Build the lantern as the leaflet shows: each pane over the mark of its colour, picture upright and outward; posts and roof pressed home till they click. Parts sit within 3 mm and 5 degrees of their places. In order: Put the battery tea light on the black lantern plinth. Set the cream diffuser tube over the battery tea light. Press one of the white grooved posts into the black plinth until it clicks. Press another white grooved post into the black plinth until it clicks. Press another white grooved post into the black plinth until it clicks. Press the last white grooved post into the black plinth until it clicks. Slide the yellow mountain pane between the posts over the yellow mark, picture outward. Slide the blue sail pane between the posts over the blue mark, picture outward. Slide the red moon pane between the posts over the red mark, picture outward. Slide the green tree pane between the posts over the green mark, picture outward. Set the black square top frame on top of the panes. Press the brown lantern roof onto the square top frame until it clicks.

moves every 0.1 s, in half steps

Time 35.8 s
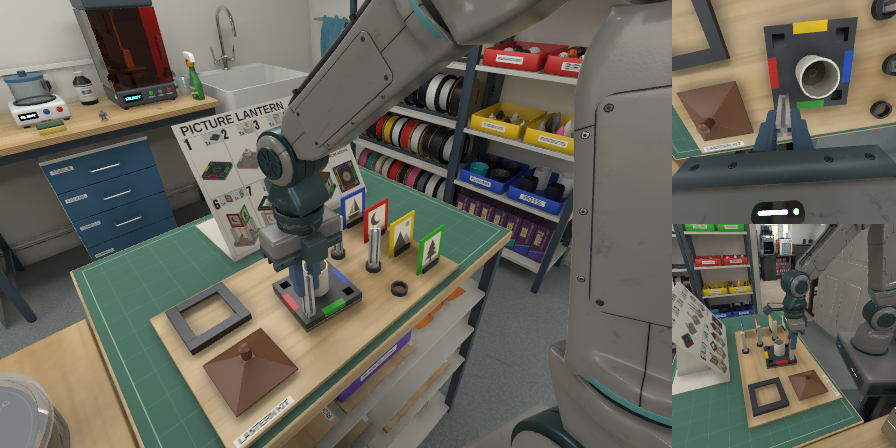C535 R486601353500600501581499558016e539491304

R500522500
R500500500500500500500
hold
hold
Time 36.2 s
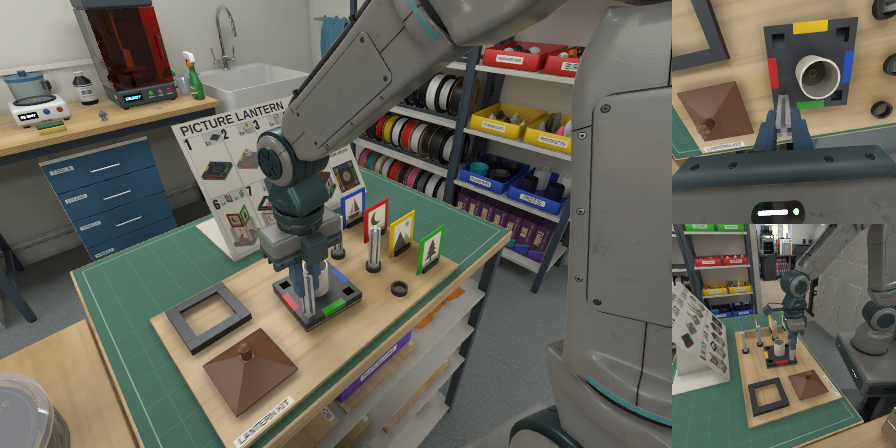C535 R486601353500600501582500558016e539491304

hold
hold
hold
R500500500500500500513
hold
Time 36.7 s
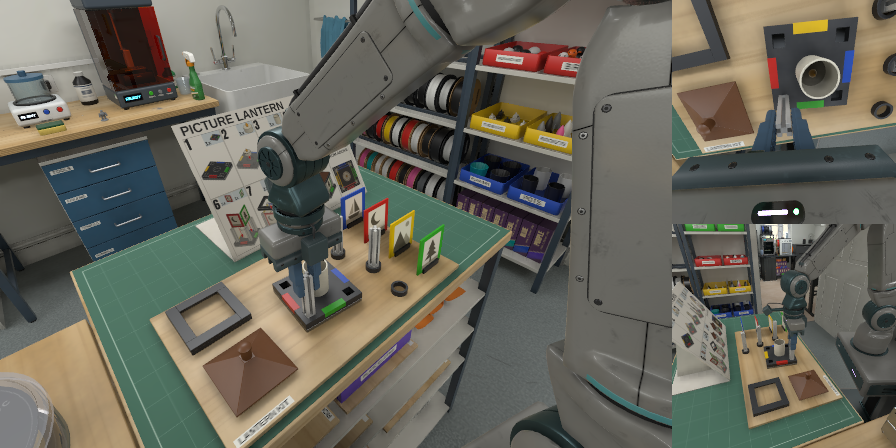C535 R486601353500600501582500558029e539491304

hold
hold
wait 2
R501470502
R499438504
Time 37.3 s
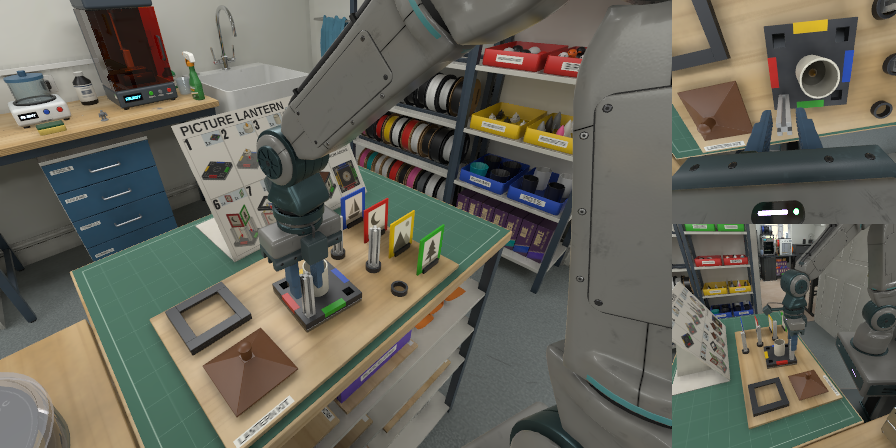C535 R486599353500600501582500558029e540490303

R500414517
R497410537500498500500
R495428568499496498500
R494454594499494498506
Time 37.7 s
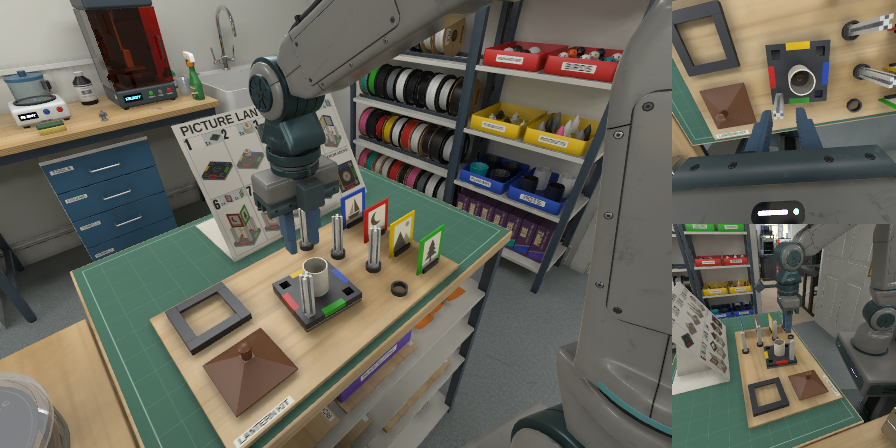C535 R486581360500600501581499559029e541490301

R491484610500494500500
R492502612500494500500
R492514612500494500500
R491524610500494500500
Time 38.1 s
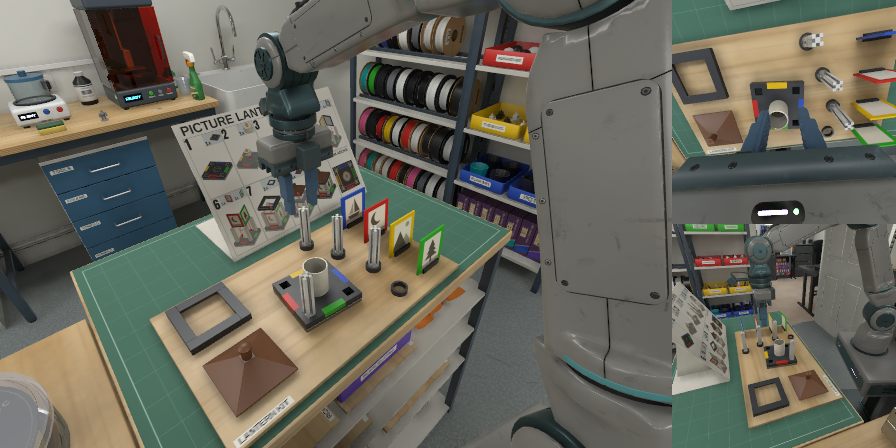C535 R484579381500600500578499562035e537496318

R492534607500494500500
R493542598502494499500
R493550569503496501500
R496550536
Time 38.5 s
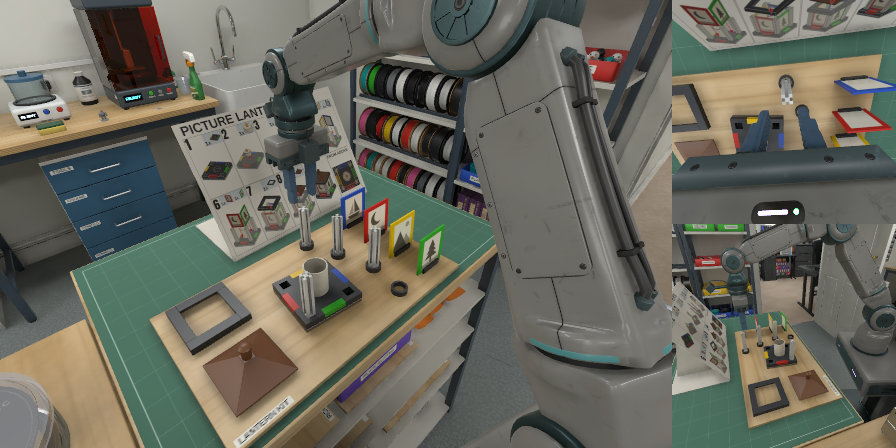C535 R483588403501600500576499566035e533507335

R500530513
R501512502500498500500
R500500500
hold
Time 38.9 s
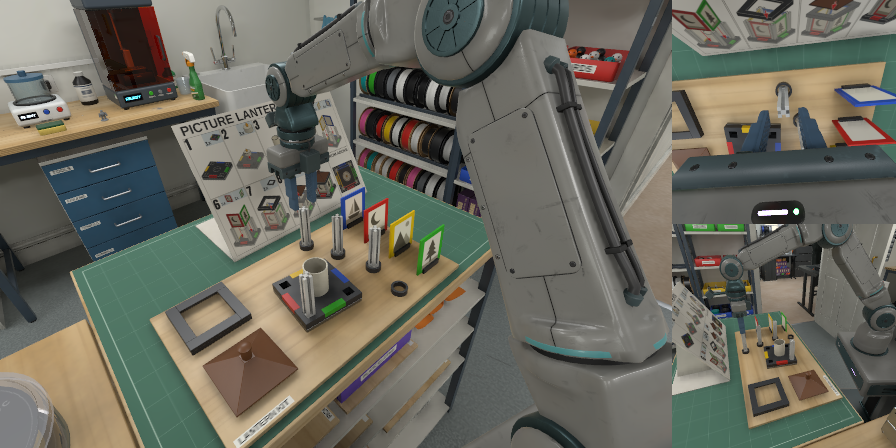C535 R483592405500600500575500566035e532509337

R500502500
R499520498
R499538496500498500500
R499546498
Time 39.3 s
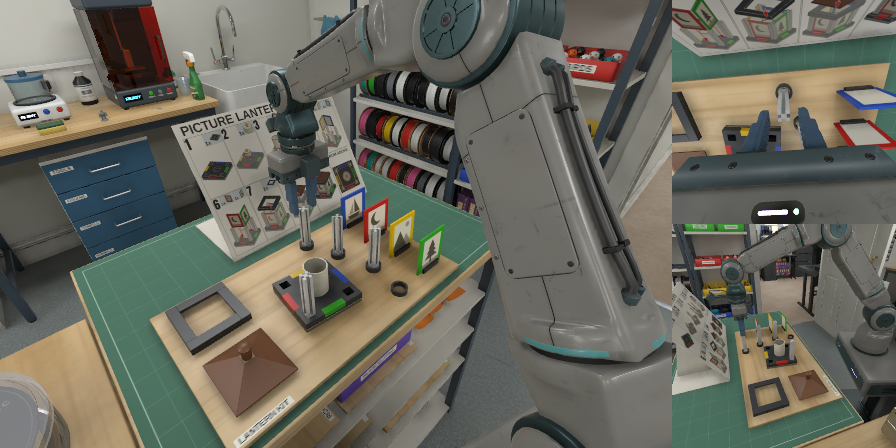C535 R482596405500600500575500567035e532509338

R500540500
R500528500
R499516498
hold
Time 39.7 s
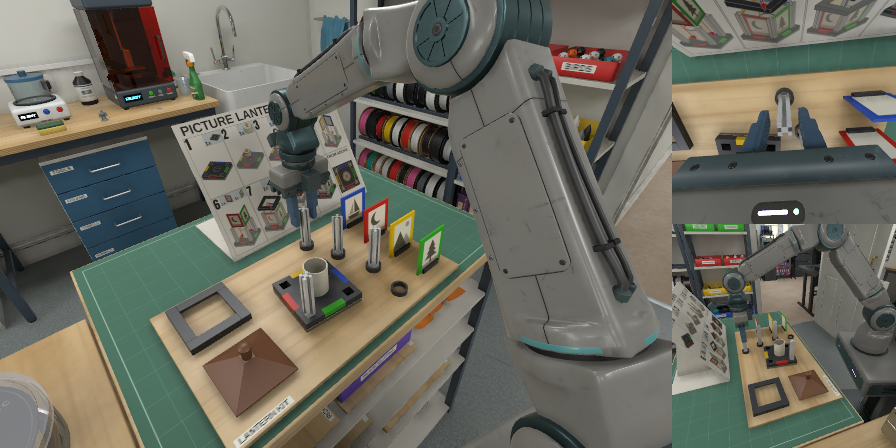C535 R482602405501600500574499567035e531511340

hold
hold
R500500500500500500466
hold
hold
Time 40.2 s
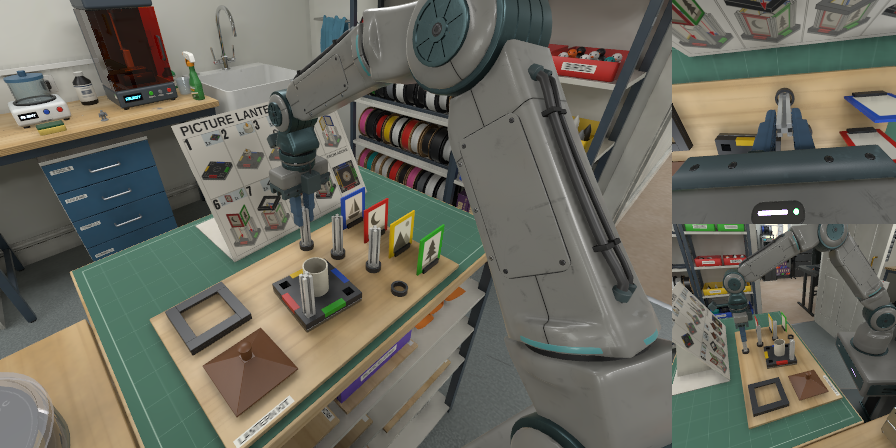C535 R482603405501600500574499567015e531511340

hold
hold
hold
R500474500
R501448496
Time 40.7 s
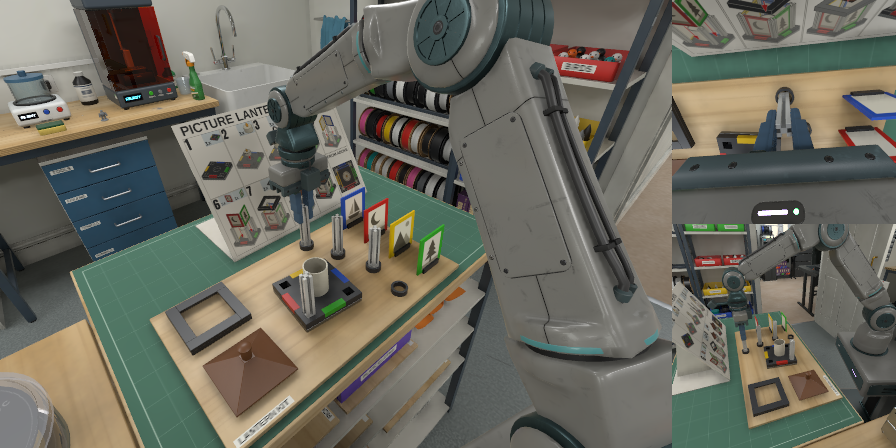C535 R482599405500600500574499567016e531511339

R496432478500502500500
R491434457500504500500
R484450433500506500500e511462449
R483470417500508500500e510462445
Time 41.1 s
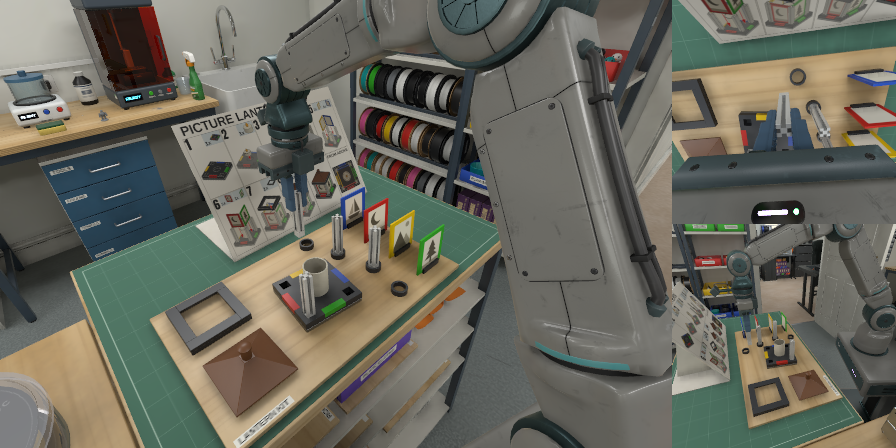C535 R480587394500600501576499564016e533504331

R482488411500510500500
R480500409500510500500
R481514411497510499500
R481528420497508499500
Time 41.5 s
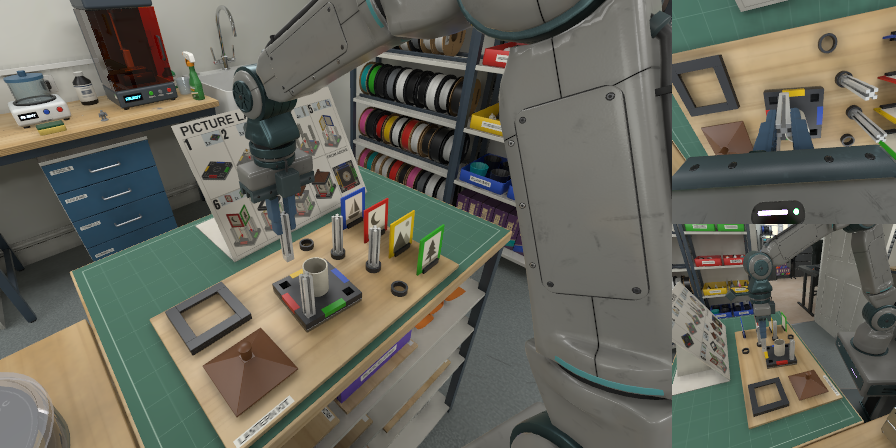C535 R476589375501600500581499559016e534497319

R487538447498506501500
R495540474
R499528492
hold
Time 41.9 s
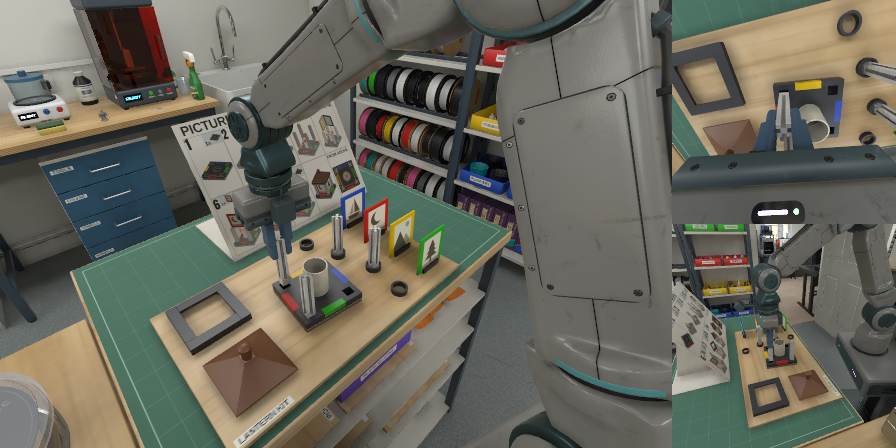C535 R474596370500600500582500557016e533497317

hold
hold
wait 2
R501502502
R501506502
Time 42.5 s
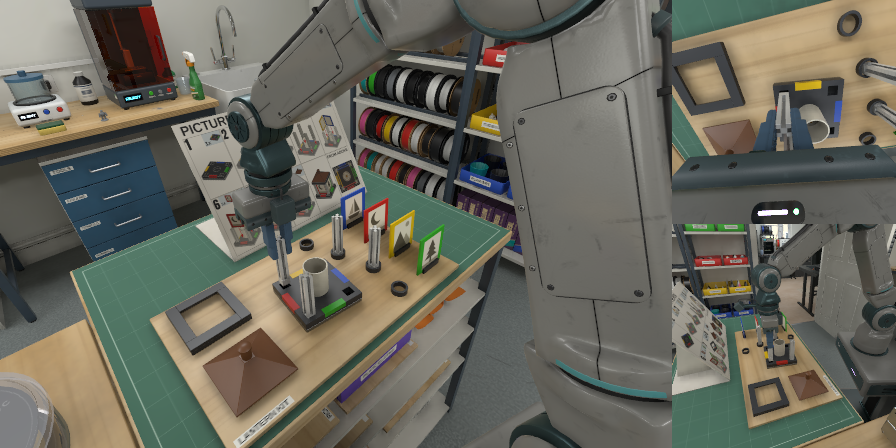C535 R474596370500600500582500557016e532497318

R501508502
R500508500
R502510499
R502512499
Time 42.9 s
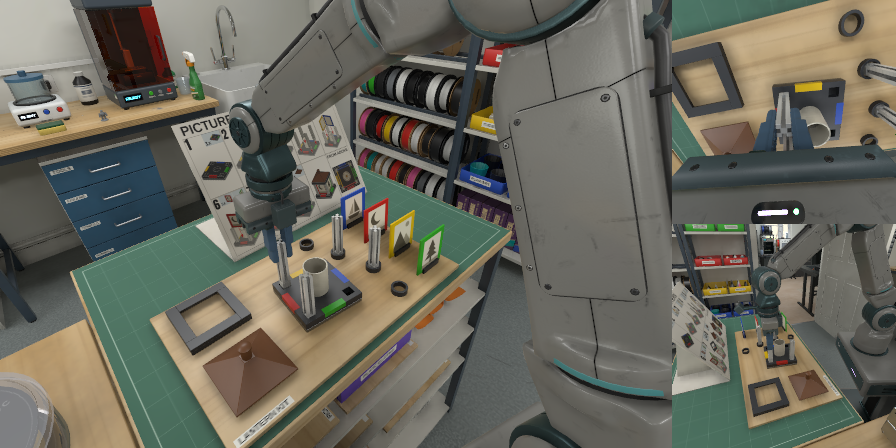C535 R475598370500600500582500557016e532497318

R500512500
R501512502
R500512500
R502512499
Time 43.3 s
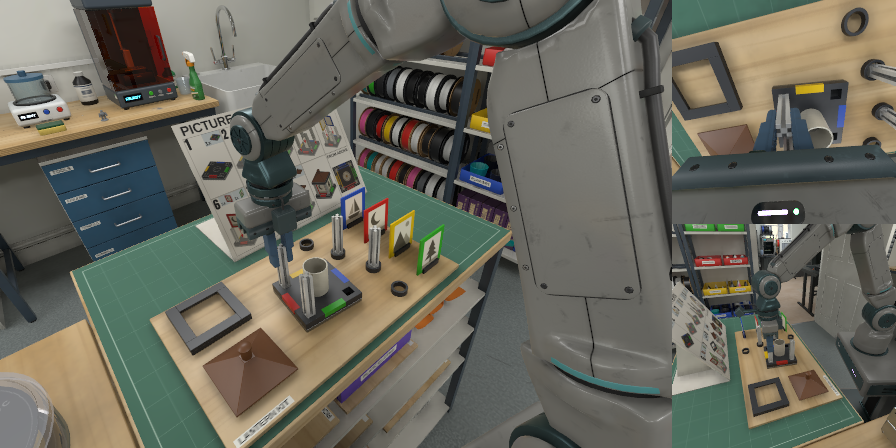C535 R474600370500600500582500557016e532498319

R502512499
R500512500
R500516500
R500522500
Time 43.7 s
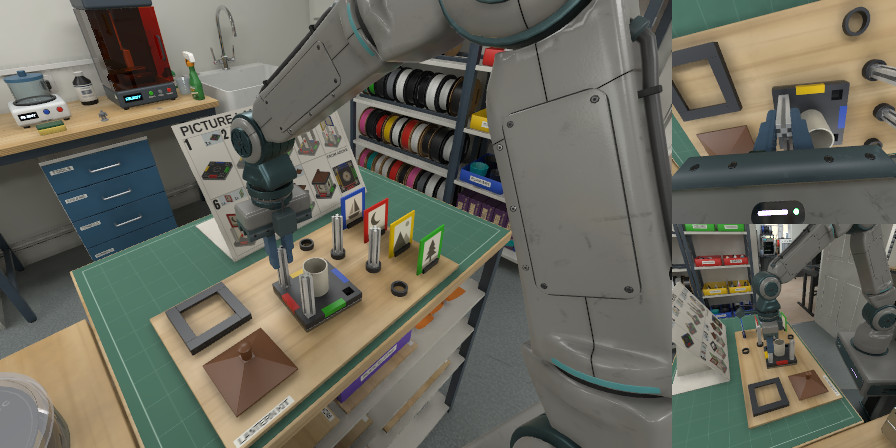C535 R474601370500600500582500557016e531498320

R502524499
R501500502
hold
hold
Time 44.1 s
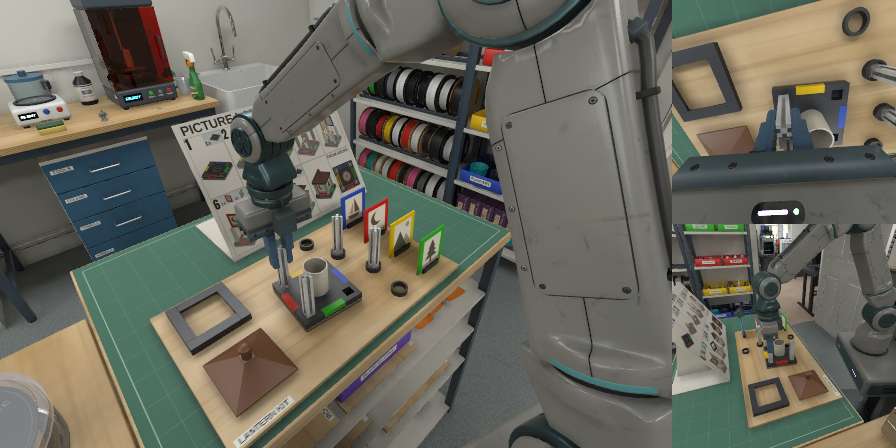C535 R474601370500600500582500557016e531498320

hold
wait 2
R502500499500500500513
hold
hold
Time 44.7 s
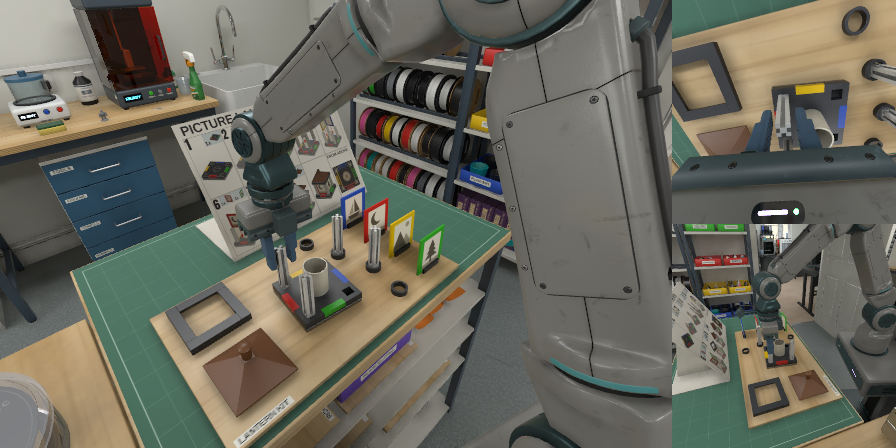C535 R475601370500600500582500557029e531498320

hold
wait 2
R500474500
R501444502
R505418502
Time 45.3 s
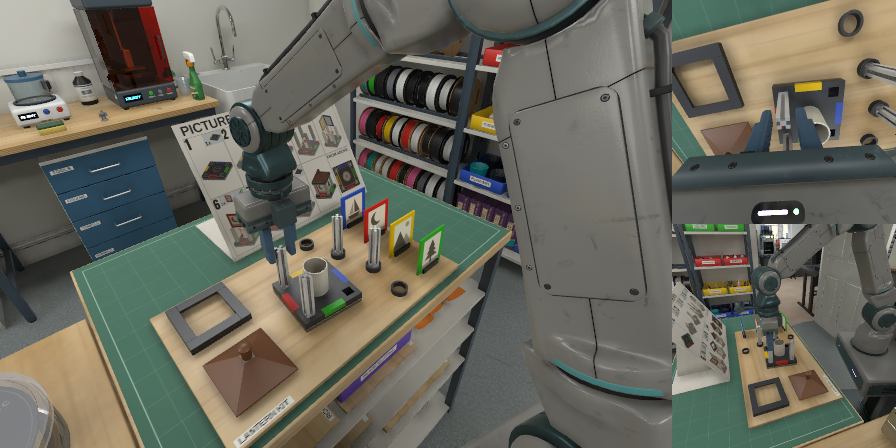C535 R475595370500600500582500557029e533497317

R515412507500498500500
R542428517500496500500
R571454525500494500506
R590484531500492500500
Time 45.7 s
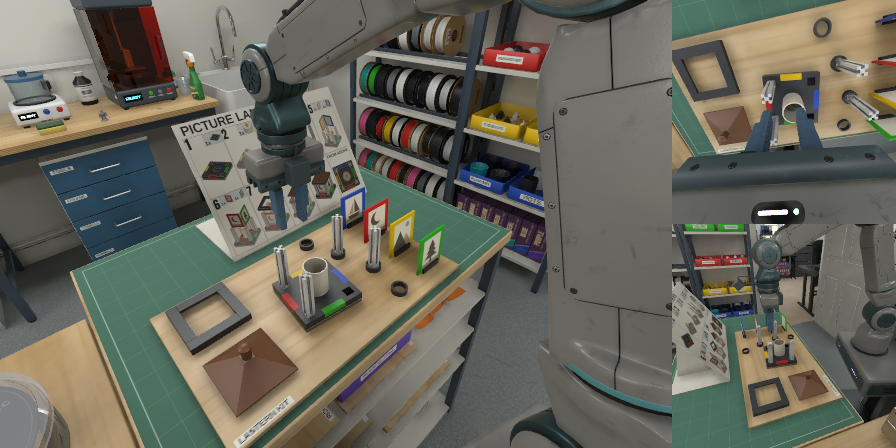C535 R483580373500600500581500559035e538493311

R594504532499492498500
R595516533499492498500
R593520534502492499500
R593526532502492499500
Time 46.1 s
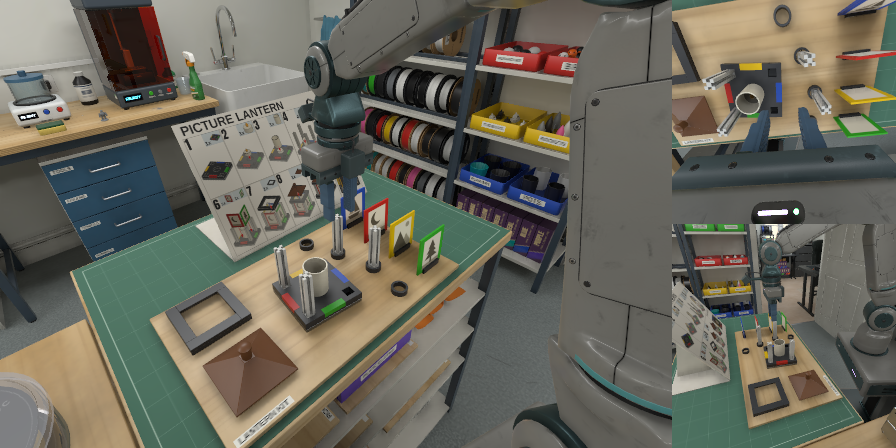C535 R503583380500600501577500564035e544492309

R585534529500492500500
R561544520
R532544512
R510528503
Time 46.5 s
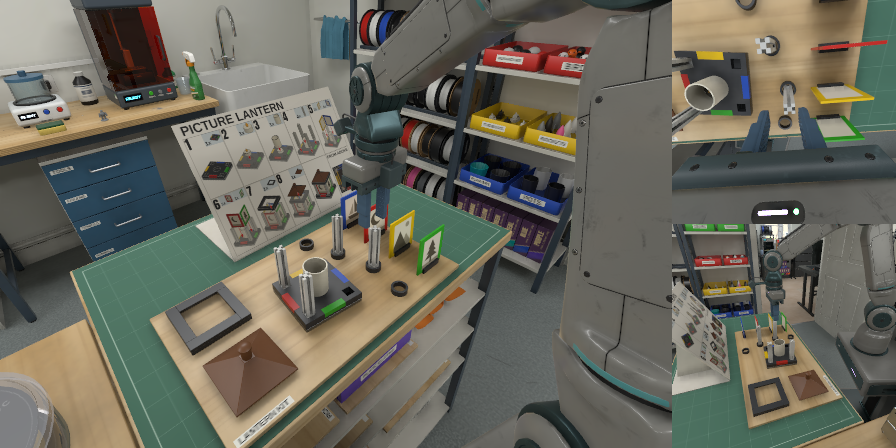C535 R516591385500600500574500567035e547493312

R503510501
hold
hold
R503518503
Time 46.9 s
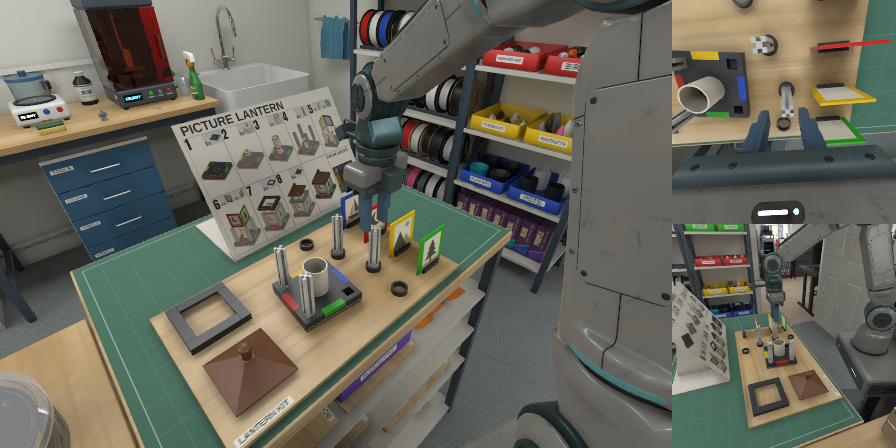C535 R517592385500600501575499567035e547493313

R506538506
R506546504
R503540501
R500526500
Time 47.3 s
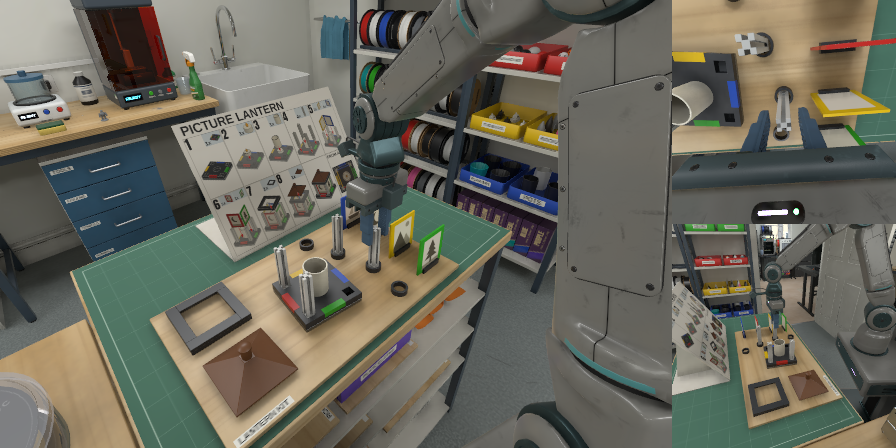C535 R518601386500600500575500567035e546495317

R500514500
R500506500
hold
hold
hold
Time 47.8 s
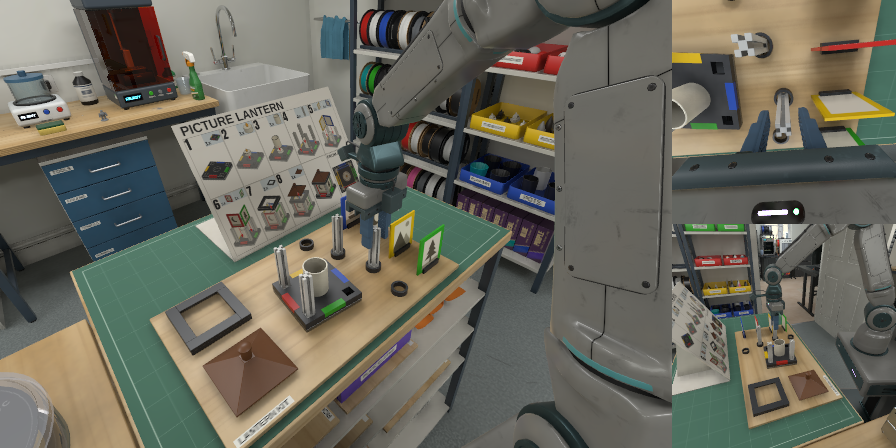C535 R518603386500600500575500567035e546495319

R499500498500498500466
hold
hold
hold
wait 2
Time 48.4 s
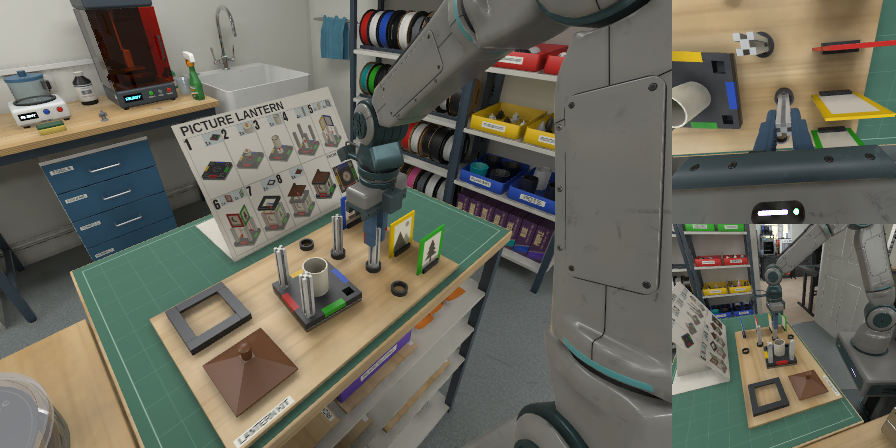C535 R517603386500600500574500567016e546495318

R500476500
R497452497500502500500
R486438479500504500500
R475440460500506500500
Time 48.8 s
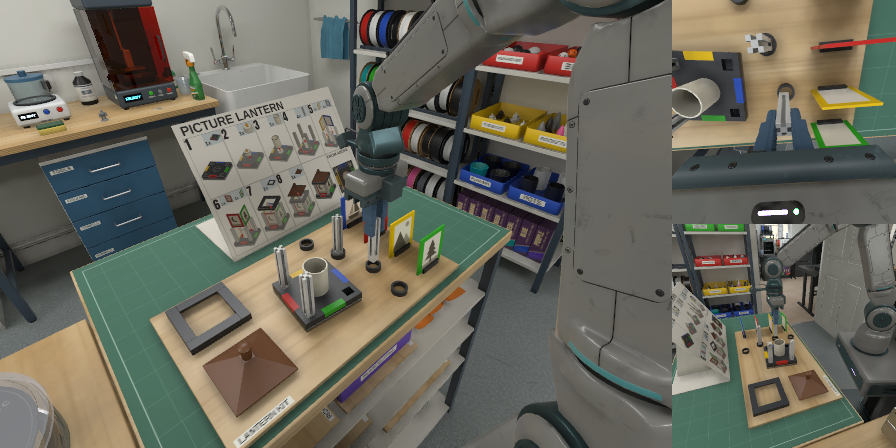C535 R516594384500600501575500566016e546493313

R464456443500508500500
R456476433500510500500
R455498429499512498500
R457516435499510498500
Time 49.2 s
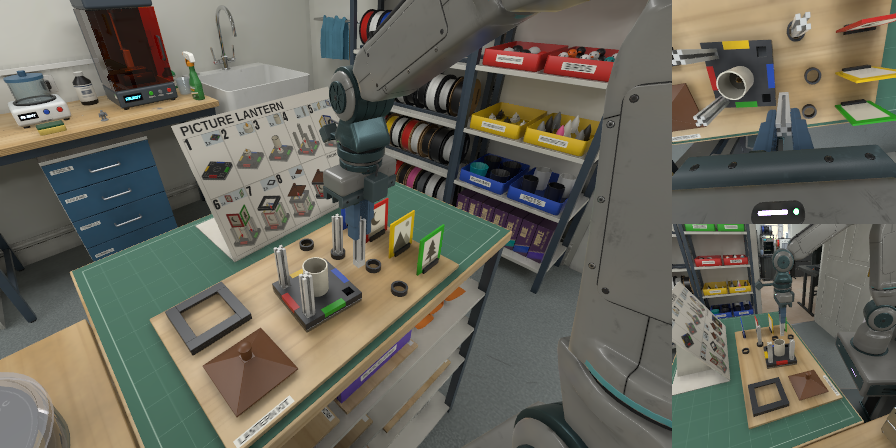C535 R508589371501600501580499561016e545490302

R472532457500506500500
R489540481
R498528494
hold
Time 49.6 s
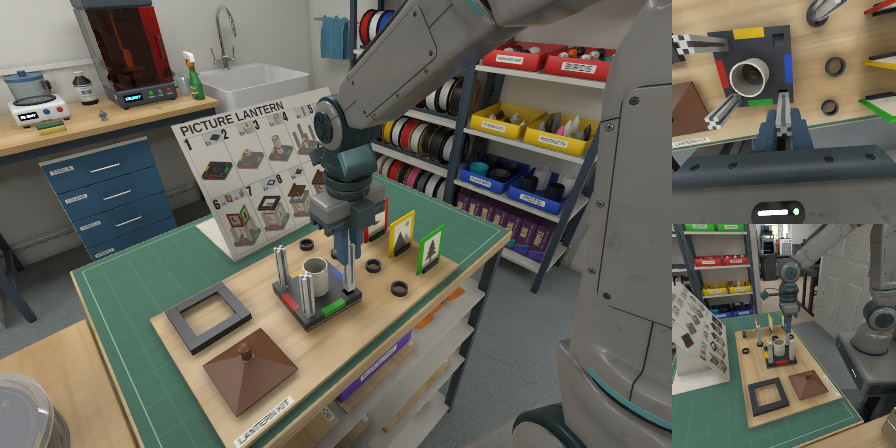C535 R504595365501600501581499558016e544490302

hold
hold
hold
R500502500
R498506501
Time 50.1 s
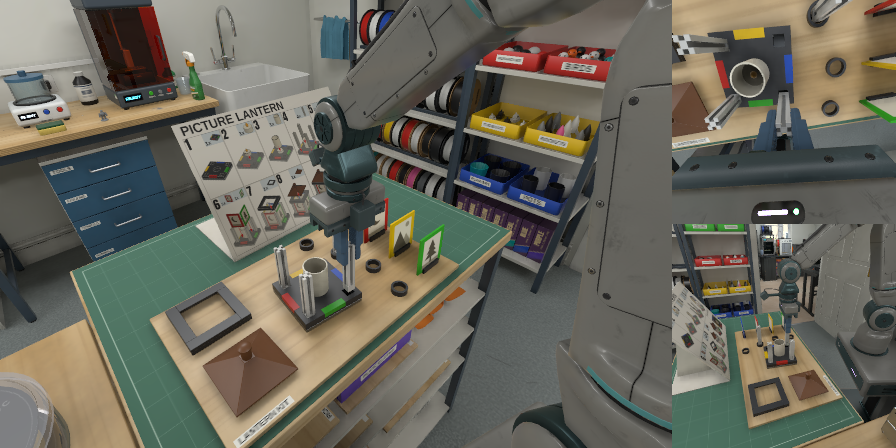C535 R504595365501600501581499558016e544490302

R497510499
R499510498
R502510499
R500510500
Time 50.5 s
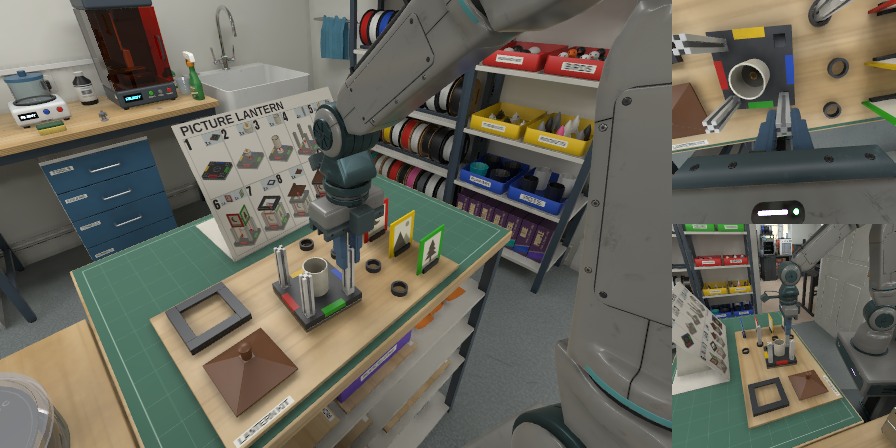C535 R504598365501600501581499558016e543490303

R500512500
R500512500
R500510500
R500510500
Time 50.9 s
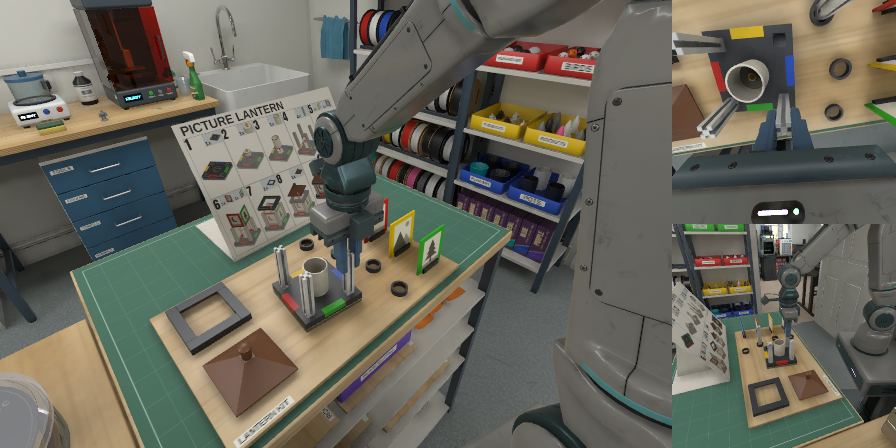C535 R504600365501600501581499559016e543490305

R500512500
R500514500
R500518500
R500522500
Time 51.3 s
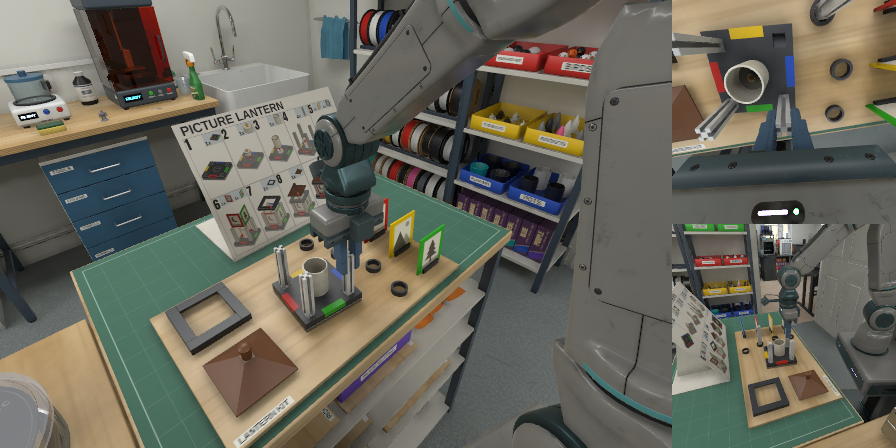C535 R504601365500600501581499558016e543491305

R500526500
R500500500
hold
hold
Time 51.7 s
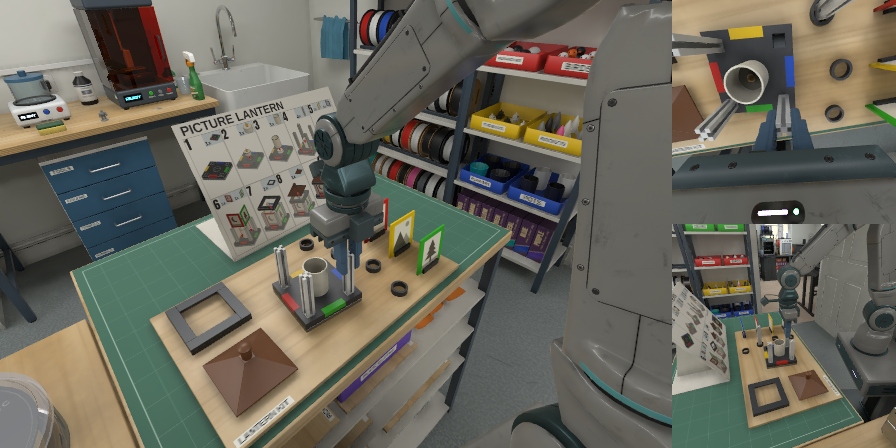C535 R504601365500600501581499558016e543491305

hold
hold
hold
R499500498500500500513
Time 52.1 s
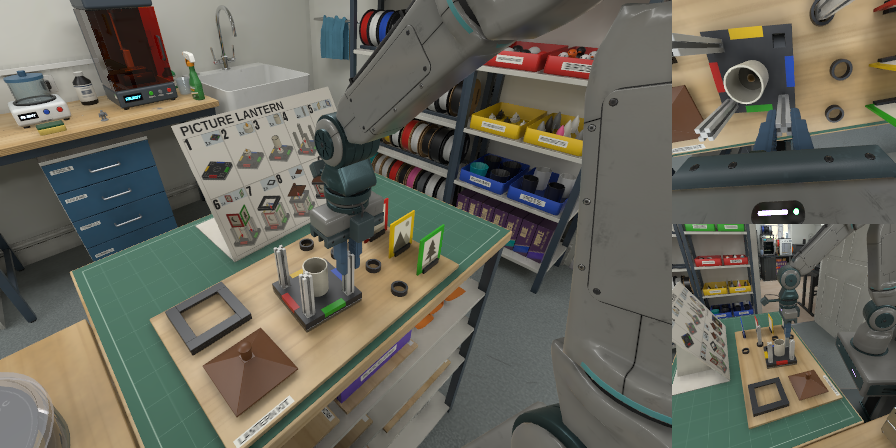C535 R504601365500600501581499558017e543491305

hold
R500500500
hold
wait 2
R500476500
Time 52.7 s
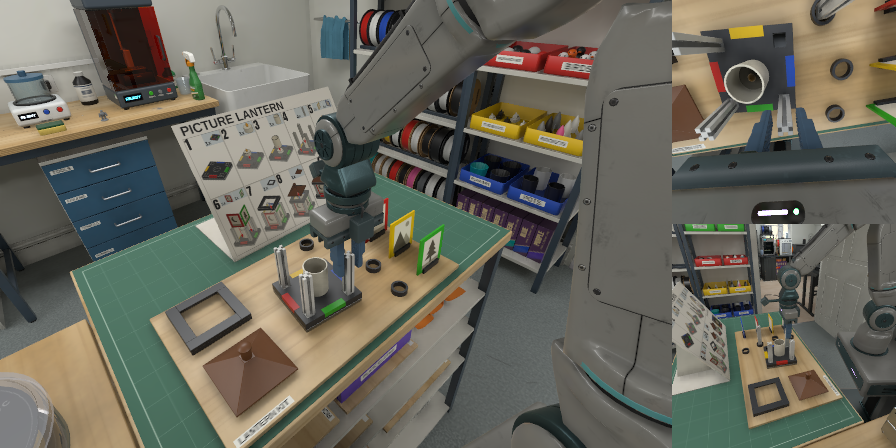C535 R504600365501600501581499558029e543491305

R501448502
R499426509
R497422522500496500500
R492436550498492501500
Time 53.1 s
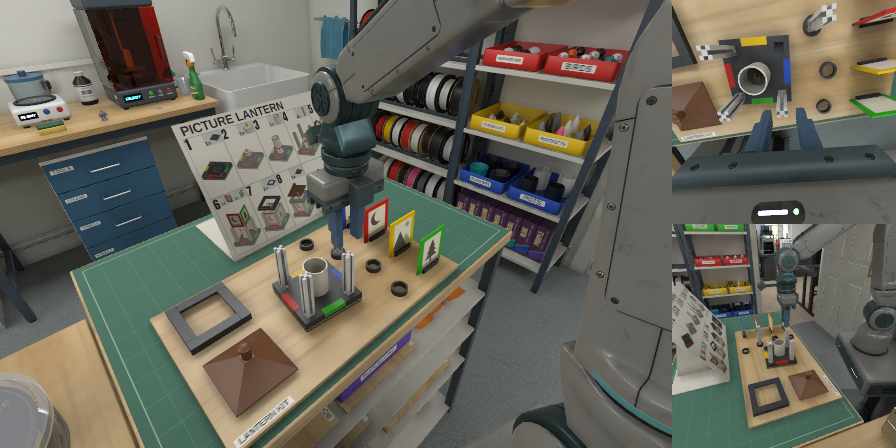C535 R503585368500600501580499560029e544489299

R488460572497488499506
R487488588499486498500
R486506590500484500500
R487522588500484500500
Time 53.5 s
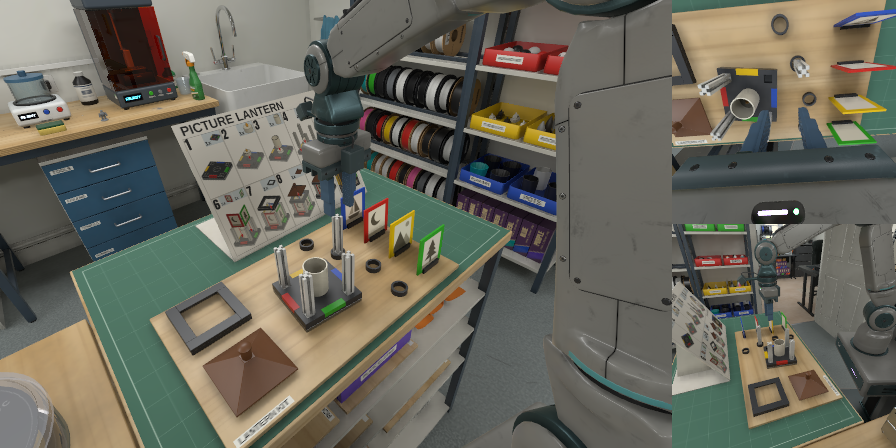C535 R500583386501600500573500568035e542493313

R489536581500486500500
R493546551501490502500
R497546522
R500528506
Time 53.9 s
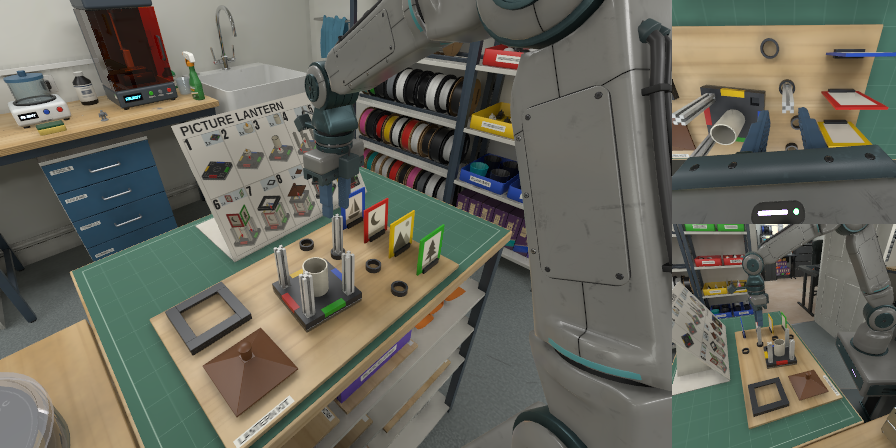C535 R499592395500600500569500572035e540499325

hold
R500502500
R499500498
R500502500
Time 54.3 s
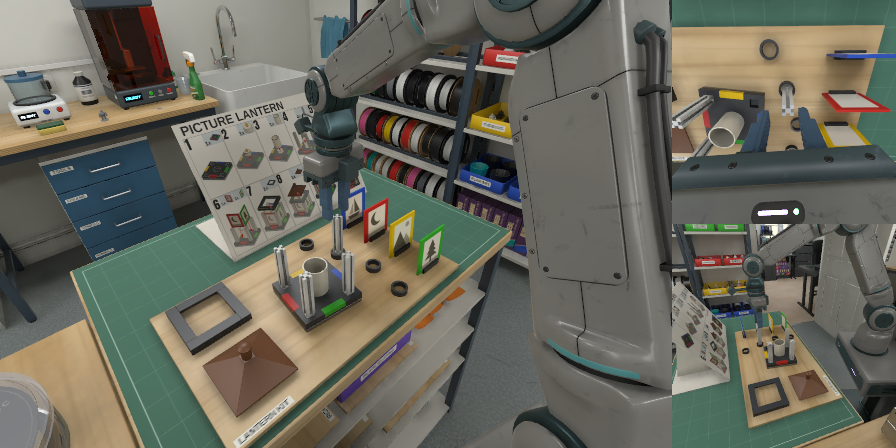C535 R499592395500600500569500572035e540499326

R501510504500506500500
R504520505499512498500
R504530505500510500500
R501536504502506499500
